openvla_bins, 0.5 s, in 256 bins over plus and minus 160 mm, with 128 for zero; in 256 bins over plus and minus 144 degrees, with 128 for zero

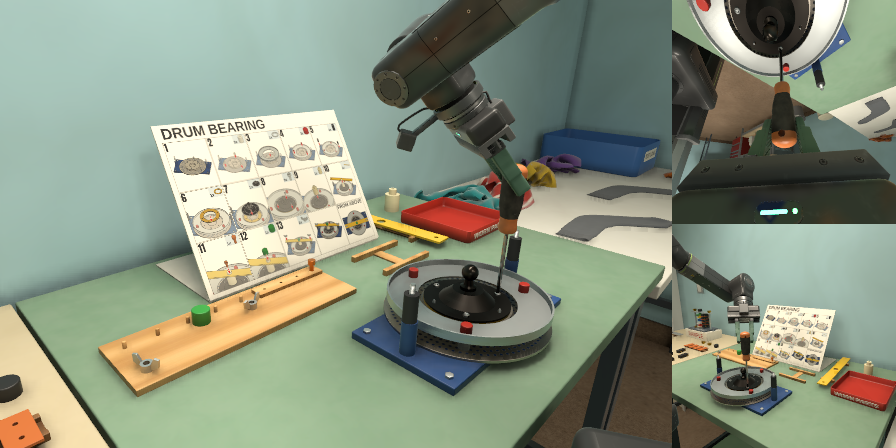R 253 -60 678, 62 73 28, -5 -32 94, 32. Base. Camera 1239, 2 -94 -34

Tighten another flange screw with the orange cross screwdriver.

128 128 129 127 158 139 1 128 128 128
